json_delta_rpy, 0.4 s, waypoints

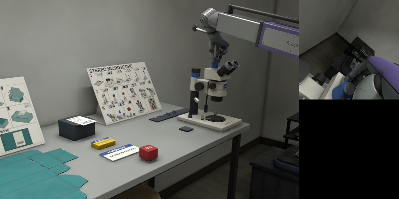R 656 -446 326, 1 1 -100, -18 -98 -2, 29, tips 14 26 122, 23 70 122, 7 69 123, -8 29 71, -17 31 63. Base. Camera 62 1126 530, 51 -83 -24, -85 -53 3

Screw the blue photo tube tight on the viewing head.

{"arm": {"position": {"x": 1.0, "y": -1.5, "z": 0.7}, "rotation": {"roll": -0.7, "pitch": 0.6, "yaw": -42.1}, "thumb": {"thumb_x": -0.5, "thumb_y": -0.5, "thumb_z": 0.0}, "index": {"index_x": 0.1, "index_y": 0.3, "index_z": 0.1}, "middle": {"middle_x": -0.5, "middle_y": 0.6, "middle_z": 0.1}, "ring": {"ring_x": -0.2, "ring_y": 0.0, "ring_z": -0.8}, "little": {"little_x": 0.6, "little_y": 0.3, "little_z": 0.5}}, "base": {"forward": 0.0, "left": -0.4, "turn_left": 0.0}}
